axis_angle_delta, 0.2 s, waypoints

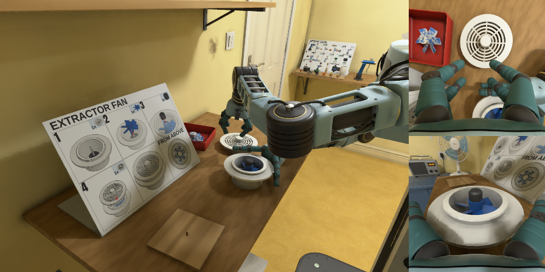R 405 224 44, 39 92 -12, 92 -39 1, 112, tips 18 -95 112, 19 95 113, -19 95 113, -19 -95 113. L 515 127 113, 22 -30 -93, -93 -35 -10, 41, tips 19 29 131, 19 -29 131, -19 -29 131, -19 28 131. Base. Camera 162 936 520, 45 -77 -45, -85 -52 2

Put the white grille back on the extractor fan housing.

right position: 0.0 0.0 0.0; thumb: 0.0 0.0 -0.1; index: 0.0 0.0 0.0; middle: 0.0 0.1 -0.1; ring: 0.0 0.0 0.0
left position: 2.0 -6.0 -1.2; rotation: -0.45 -0.11 0.89 20.8; gripper: 4.1; thumb: 0.0 0.0 0.0; index: 0.0 0.0 0.0; ring: 0.0 0.0 0.0
base: 0.0 0.0 0.0
